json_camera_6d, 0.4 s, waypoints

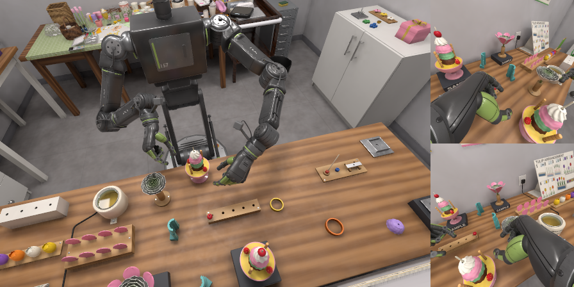R -170 51 789, 65 68 33, -48 71 -52, 18, tips 15 24 125, 15 71 126, 6 43 74, -10 40 66, -21 39 60. L 10 114 767, -63 35 69, 22 -77 59, 29, tips 15 -16 124, 15 -77 125, 6 -44 74, -10 -40 66, -21 -39 60. Base. Camera 820, -6 -62 -79
{"right": {"position": [-0.170, 0.051, 0.789], "rotation": [0.587, -0.187, -0.788, -0.477, 0.706, -0.523], "gripper": 0.018, "thumb": [0.015, 0.024, 0.125], "index": [0.015, 0.071, 0.126], "middle": [0.006, 0.043, 0.074], "ring": [-0.010, 0.040, 0.066], "little": [-0.021, 0.039, 0.060]}, "left": {"position": [0.010, 0.114, 0.767], "rotation": [-0.743, -0.527, -0.412, 0.221, -0.775, 0.592], "gripper": 0.029, "thumb": [0.015, -0.016, 0.124], "index": [0.015, -0.077, 0.125], "middle": [0.006, -0.044, 0.074], "ring": [-0.010, -0.040, 0.066], "little": [-0.021, -0.039, 0.060]}, "base": [0.000, 0.000, 0.000]}

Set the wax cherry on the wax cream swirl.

{"right": {"position": [-0.171, 0.052, 0.790], "rotation": [0.586, -0.187, -0.788, -0.477, 0.707, -0.522], "gripper": 0.018, "thumb": [0.015, 0.024, 0.125], "index": [0.015, 0.070, 0.126], "middle": [0.006, 0.043, 0.074], "ring": [-0.010, 0.040, 0.066], "little": [-0.022, 0.039, 0.059]}, "left": {"position": [0.006, 0.242, 0.771], "rotation": [-0.717, -0.285, -0.636, -0.241, -0.755, 0.610], "gripper": 0.029, "thumb": [0.015, -0.016, 0.124], "index": [0.015, -0.078, 0.125], "middle": [0.006, -0.044, 0.073], "ring": [-0.010, -0.040, 0.066], "little": [-0.021, -0.039, 0.059]}, "base": [0.000, 0.000, 0.000]}
